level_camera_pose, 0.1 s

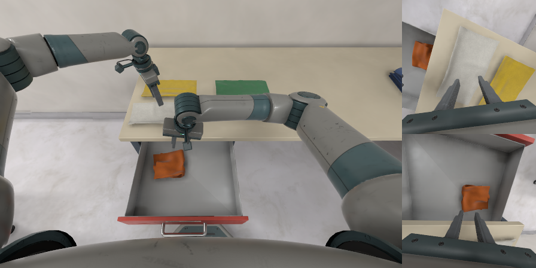R -88 586 351, -20 97 13, -98 -20 0, 34. L -202 543 577, 8 100 4, -52 0 85, 56. Base. Head 0 55. Camera 1429, 0 82 57, 100 0 0
R478647338480597513402480500034 L450636394508600504448500585056 B500500500 E500500

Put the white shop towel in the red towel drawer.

R477644339483597516402482501034 L449636396508600502469500595056
